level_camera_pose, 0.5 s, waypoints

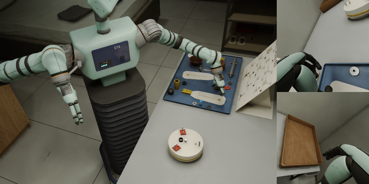R -282 656 637, 0 100 0, 37 0 -93, 81, tips 13 -10 103, 18 89 104, 3 90 105. L 351 1045 1092, -4 100 1, -40 -3 92, 27, tips 13 -12 91, 13 -66 92, 5 -37 62. Base. Camera 1938, -6 67 74, 100 10 0
R429664409500600500537500407081t500500500i500500500m500500500 L588761523496600501460497592027t500500500i500500500m500500500 B500500500

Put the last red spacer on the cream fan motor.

L612775554500600500471500596027i501500500
